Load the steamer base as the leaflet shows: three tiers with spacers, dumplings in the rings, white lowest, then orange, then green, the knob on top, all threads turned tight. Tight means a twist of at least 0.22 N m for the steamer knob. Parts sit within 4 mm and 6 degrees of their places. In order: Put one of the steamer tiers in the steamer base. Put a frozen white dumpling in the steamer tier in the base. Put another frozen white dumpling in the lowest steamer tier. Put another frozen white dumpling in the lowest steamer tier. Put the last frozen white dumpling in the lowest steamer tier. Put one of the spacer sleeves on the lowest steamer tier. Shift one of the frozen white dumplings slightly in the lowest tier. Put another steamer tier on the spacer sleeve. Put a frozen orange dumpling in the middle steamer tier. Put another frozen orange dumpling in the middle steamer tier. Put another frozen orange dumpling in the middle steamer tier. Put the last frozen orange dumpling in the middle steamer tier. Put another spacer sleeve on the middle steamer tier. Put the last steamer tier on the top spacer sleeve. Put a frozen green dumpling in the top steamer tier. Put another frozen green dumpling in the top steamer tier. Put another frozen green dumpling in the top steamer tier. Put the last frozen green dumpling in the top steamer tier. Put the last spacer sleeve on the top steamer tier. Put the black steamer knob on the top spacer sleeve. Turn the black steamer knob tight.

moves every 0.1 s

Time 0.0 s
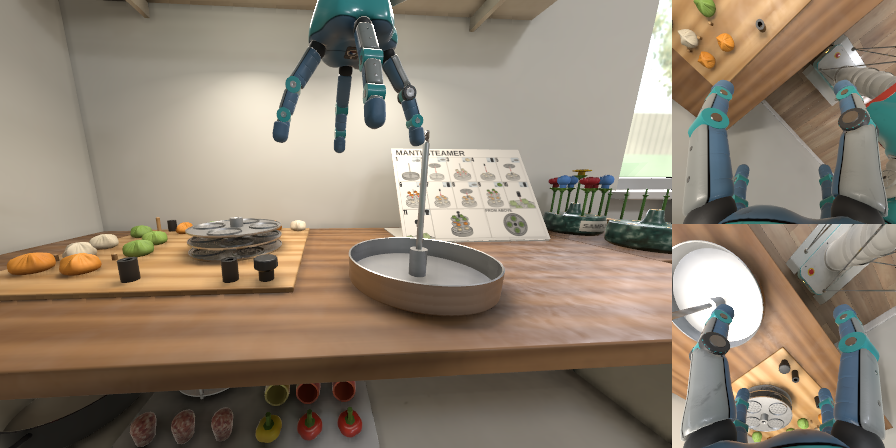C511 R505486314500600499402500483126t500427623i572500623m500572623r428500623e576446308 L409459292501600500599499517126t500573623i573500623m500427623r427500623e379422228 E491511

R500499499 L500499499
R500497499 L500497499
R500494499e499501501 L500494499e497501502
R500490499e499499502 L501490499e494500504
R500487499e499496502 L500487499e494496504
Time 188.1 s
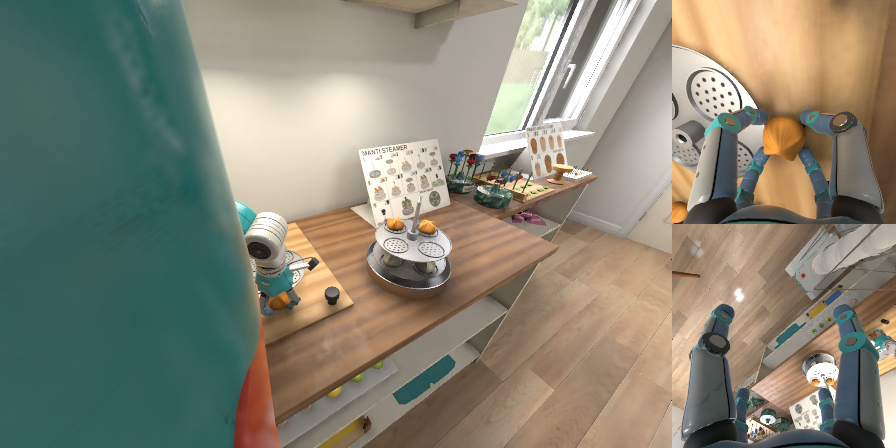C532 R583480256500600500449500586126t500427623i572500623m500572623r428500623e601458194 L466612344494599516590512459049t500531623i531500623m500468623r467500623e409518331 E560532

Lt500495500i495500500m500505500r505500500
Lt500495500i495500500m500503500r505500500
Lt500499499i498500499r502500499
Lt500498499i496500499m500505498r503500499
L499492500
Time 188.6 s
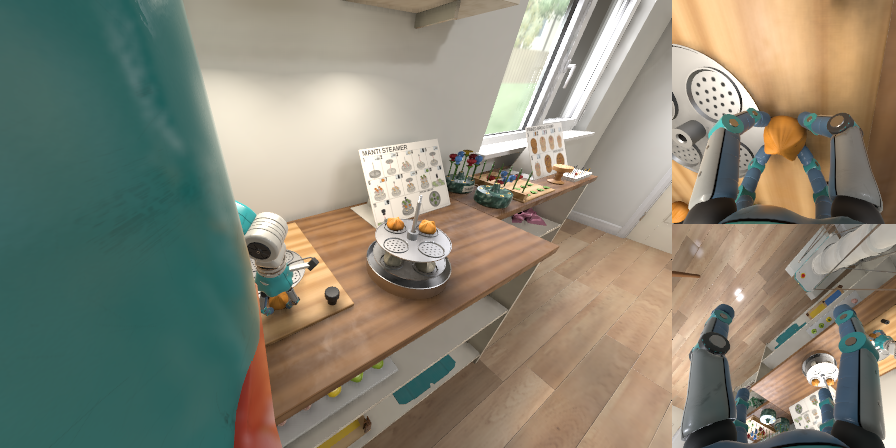C532 R583480256500600500449500586126t500427623i572500623m500572623r428500623e601458193 L466612344494599516590513459044t500529623i529500623m500471623r470500623e409518331 E560532

L499476500i497500499
L506464503m500503499
L518461508
L529465514
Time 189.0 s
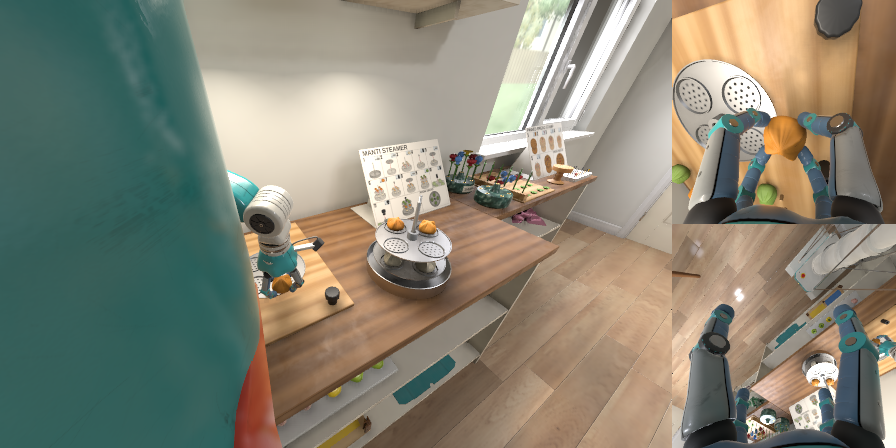C532 R583480256500600500449500586126t500427623i572500623m500572623r428500623e601458194 L471598346494598516590513459044t500529623i529500623m500471623r470500623e409512336 E560532

L538472519
L543477521
L543479521
L543478521
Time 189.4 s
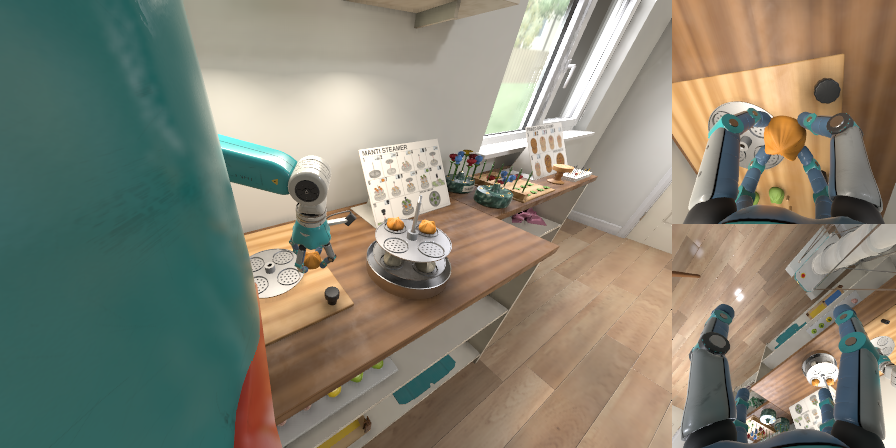C532 R583480256500600500449500586126t500427623i572500623m500572623r428500623e601458193 L489588356494599516590512459044t500529623i529500623m500471623r470500623e421514343 E560532

L543479520
L543479520e538508510
L544478520
L545479518501499499500
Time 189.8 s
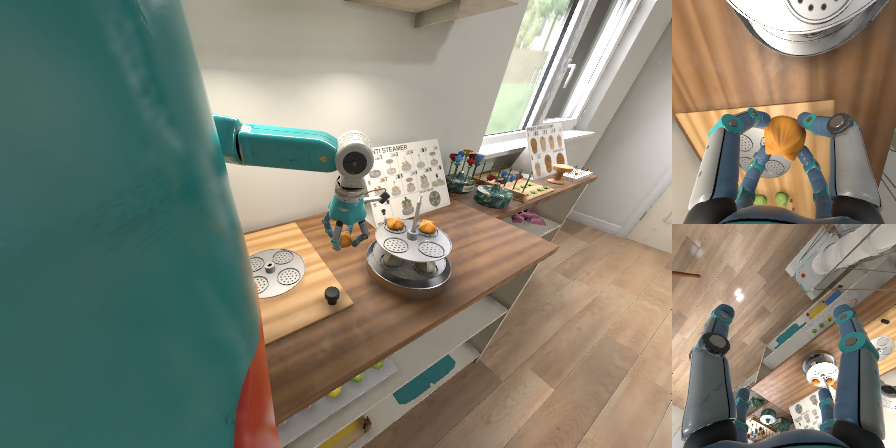C532 R583480256500600500449500586126t500427623i572500623m500572623r428500623e601458193 L508579364494599516590512459044t500529623i528500623m500471623r470500623e437516348 E560532

L545480515
L546482506
L546486493
L544491480
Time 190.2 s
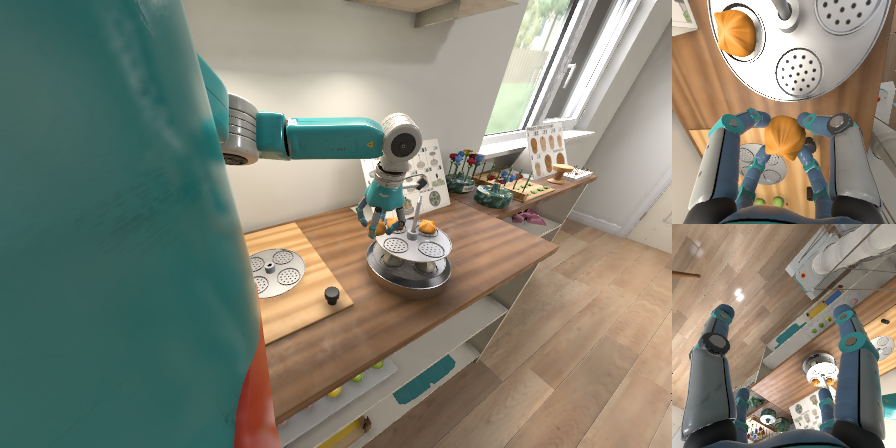C532 R583480256500600500449500586126t500427623i572500623m500572623r428500623e601458193 L528573365494599516591512459044t500529623i528500623m500471623r470500623e456517350 E560532

R499499499 L542495472e542510489
L543498473e544509486
L547498480
L546499493
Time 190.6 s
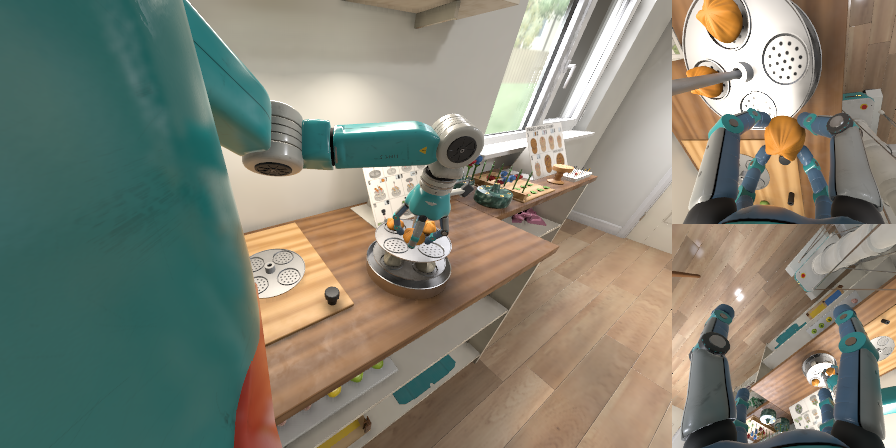C532 R583480256500600500449500586126t500427623i572500623m500572623r428500623e601458193 L548573356494599516591512459044t500529623i528500623m500471623r470500623e476520345 E560532

L542502506
L529504515
L513503519r503500499
L503502516
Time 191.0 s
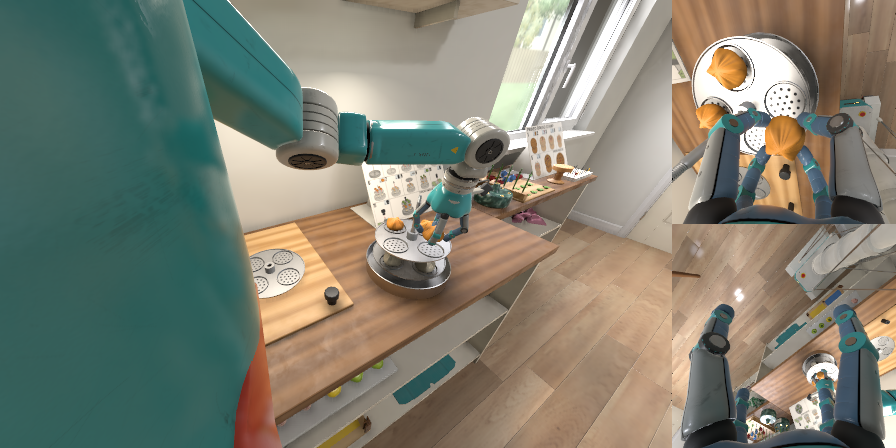C532 R583480256500600500449500586126t500427623i572500623m500572623r428500623e601458193 L558575362494599516591512459044t500529623i528500623m500471623r471500623e490516342 E560532

L500500509
hold
hold
L499499500
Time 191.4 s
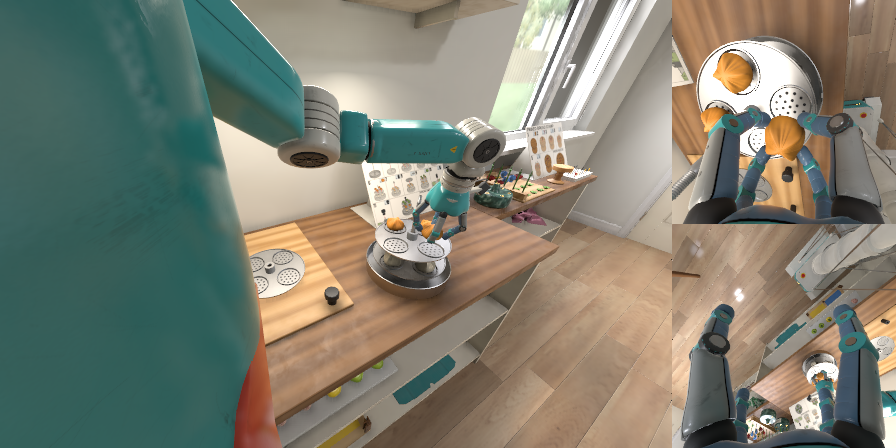C532 R583480256499600500449500586126t500427623i572500623m500572623r428500623e601458193 L558575363494599516591512459044t500529623i528500623m500471623r471500623e490515342 E560532

hold
hold
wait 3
L504510501
L509522503
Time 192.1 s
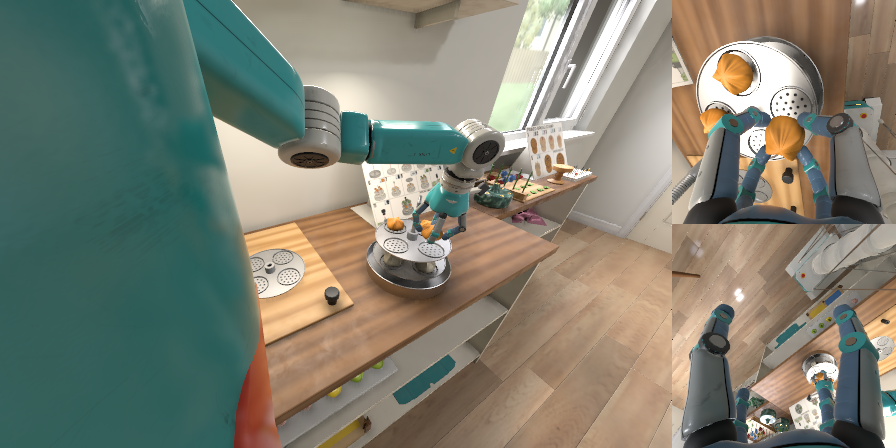C532 R583480256500600500449500586126t500427623i572500623m500572623r428500623e601458193 L559577364494599516591512459043t500528623i528500623m500471623r471500623e492516341 E560532

L507523502501500501500
L503518501
L500509500
hold
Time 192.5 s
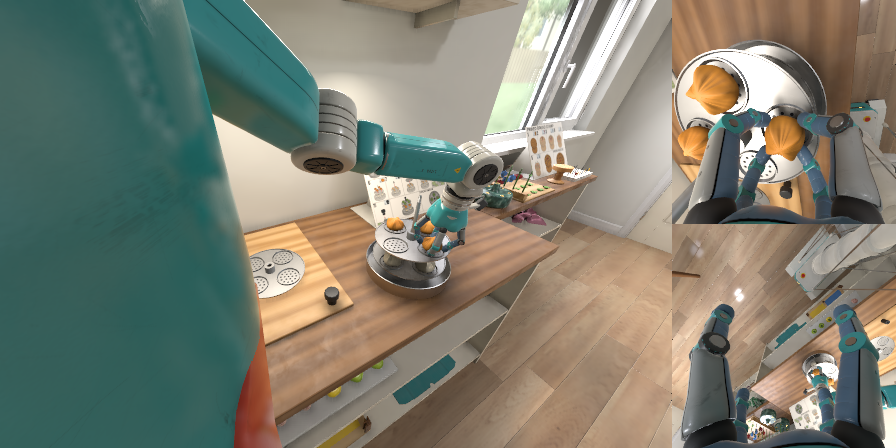C532 R583480256499600500449500586126t500427623i572500623m500572623r428500623e601458193 L561585365493598517590513459043t500528623i528500623m500471623r471500623e496516337 E560532

L499499499
hold
Lm500502500r502500500
Lt500499500i499500500m500501500r501500500
